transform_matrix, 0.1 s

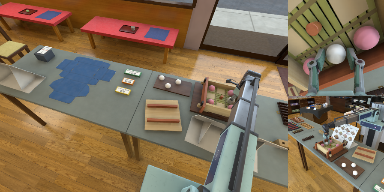R 790 -207 75, 0 0 -100, 86 -51 0, 52. Base. Camera 25 195 886, 57 20 -79, 33 -94 0
matrix: 0.510 0.860 0.003 0.790 0.860 -0.510 0.000 -0.207 0.002 0.003 -1.000 0.075; gripper: 0.052
base: 0.000 0.000 0.000

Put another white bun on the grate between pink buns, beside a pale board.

matrix: 0.510 0.860 0.003 0.790 0.860 -0.510 0.000 -0.205 0.002 0.002 -1.000 0.094
